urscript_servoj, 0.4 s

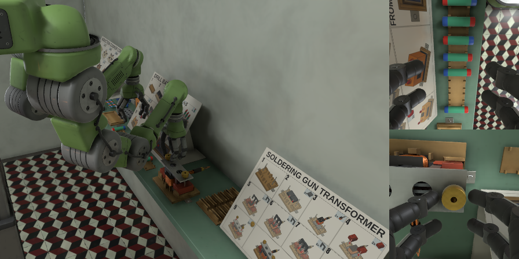R joints -36 19 28 65 123 144 64, 486 94 104, -1 0 -100, -7 100 0, 30, tips 18 -23 146, 18 23 147, -18 23 146, -18 -23 146. L joints 25 -15 66 67 105 165 79, 442 369 154, 0 0 -100, -100 1 0, 66, tips 18 41 146, 18 -41 146, -18 -41 146, -18 41 147. Torso joints 745. Base. Camera -46 -850 787, 49 74 -47, 85 -52 6
servoj([-0.6206, 0.3234, 0.4837, 1.1300, 2.1491, 2.5174, 1.1225]) # right
rq_move(194) # right
set_thumb([0.018, -0.023, 0.146]) # right
set_index([0.018, 0.023, 0.147]) # right
set_middle([-0.018, 0.023, 0.146]) # right
set_ring([-0.018, -0.023, 0.146]) # right
servoj([0.4417, -0.2544, 1.1583, 1.1665, 1.8249, 2.8812, 1.3739]) # left
rq_move(122) # left
set_thumb([0.018, 0.041, 0.146]) # left
set_index([0.018, -0.041, 0.146]) # left
set_middle([-0.018, -0.041, 0.146]) # left
set_ring([-0.018, 0.041, 0.147]) # left
set_torso([0.745])
set_base([0.000, 0.000, 0.0000])

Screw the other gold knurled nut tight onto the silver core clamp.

servoj([-0.6531, 0.2706, 0.6191, 1.0167, 2.2033, 2.4488, 0.2410]) # right
rq_move(195) # right
set_thumb([0.018, -0.022, 0.147]) # right
set_index([0.018, 0.024, 0.146]) # right
set_middle([-0.018, 0.022, 0.147]) # right
set_ring([-0.018, -0.022, 0.146]) # right
rq_move(121) # left
set_base([0.000, 0.000, 0.0001])
